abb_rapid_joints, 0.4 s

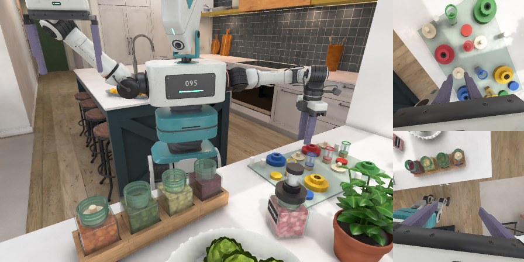R joints -5 137 34 80 -43 115 -161, 343 -375 409, 0 0 -100, 0 -100 0, 128. L joints 124 90 -112 120 -84 101 -68, 333 421 99, 0 0 -100, 99 -14 0, 36. Torso joints 391. Base. Camera 1054 -218 500, -89 24 -39, 26 97 0
T_ROB_R: MoveAbsJ [-5.4,136.5,34.5,80.2,-43.1,115.5,-161.4], vmax, fine, tool0;
T_ROB_R: g_MoveTo 128.0;
T_ROB_L: MoveAbsJ [124.5,90.5,-112.0,119.6,-83.8,100.8,-68.2], vmax, fine, tool0;
T_ROB_L: g_MoveTo 35.7;
Set_torso [390.8];
Set_base [0.0,0.0,0.0];

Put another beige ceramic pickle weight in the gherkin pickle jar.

T_ROB_L: MoveAbsJ [117.4,91.1,-115.8,122.4,-89.3,91.6,-66.6], vmax, fine, tool0;
